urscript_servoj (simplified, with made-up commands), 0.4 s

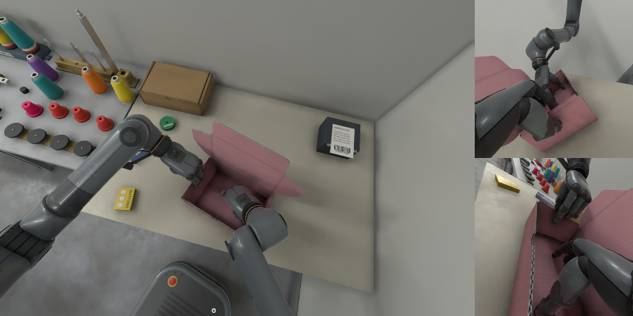R joints 30 29 -49 103 44 -59 -5, 526 21 16, 2 2 -100, 47 88 3, 66, tips 17 -12 121, 28 98 125, 6 44 75, -13 40 67. L joints 17 31 -7 98 86 -85 -64, 522 155 64, 2 -33 -95, -5 94 -33, 2, tips 17 -33 122, 24 -58 125, 6 -45 64, -14 -43 57. Torso joints 608. Base. Camera 410 -22 695, 35 16 -92, 51 -86 5
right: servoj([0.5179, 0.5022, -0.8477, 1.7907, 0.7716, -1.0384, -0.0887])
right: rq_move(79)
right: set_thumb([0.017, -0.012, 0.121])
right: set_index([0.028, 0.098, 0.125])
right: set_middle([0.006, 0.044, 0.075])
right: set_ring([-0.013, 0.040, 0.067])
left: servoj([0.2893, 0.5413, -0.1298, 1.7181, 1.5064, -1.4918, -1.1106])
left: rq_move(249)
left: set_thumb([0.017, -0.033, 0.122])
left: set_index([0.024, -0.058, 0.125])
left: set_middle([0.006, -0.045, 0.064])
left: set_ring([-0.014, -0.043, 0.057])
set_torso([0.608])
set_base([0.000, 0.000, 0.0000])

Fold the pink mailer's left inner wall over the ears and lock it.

right: servoj([0.5064, 0.4976, -0.8544, 1.7668, 0.7717, -1.0107, -0.1036])
right: rq_move(119)
right: set_thumb([0.019, -0.008, 0.122])
right: set_index([0.027, 0.092, 0.127])
right: set_middle([0.006, 0.043, 0.075])
right: set_ring([-0.013, 0.040, 0.066])
left: servoj([0.2756, 0.4926, -0.0770, 1.5987, 1.6141, -1.4926, -1.2506])
left: rq_move(255)
left: set_thumb([0.018, -0.040, 0.121])
left: set_index([0.023, -0.045, 0.120])
left: set_ring([-0.013, -0.043, 0.057])
set_torso([0.607])
